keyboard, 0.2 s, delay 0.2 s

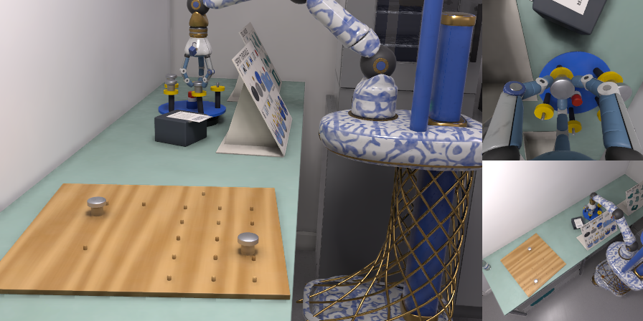R -133 377 1935, 0 100 -1, -79 0 61, 34, tips 0 -25 146, 21 12 146, -22 12 147. Base. Camera 530, 1 32 95, 100 -2 0

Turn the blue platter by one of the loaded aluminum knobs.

> x15 index 0 -1 -1 middle 1 1 0
